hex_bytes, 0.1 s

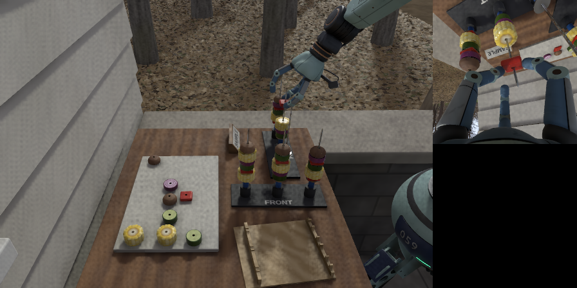R 201 453 906, -53 85 3, -68 -40 -62, 42, tips 0 -9 147, 35 21 147, -33 19 147. Base. Camera 656, -1 57 82, 100 1 0

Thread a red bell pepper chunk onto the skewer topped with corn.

8407B6898800800800CEA800800800800800800800800800800800800
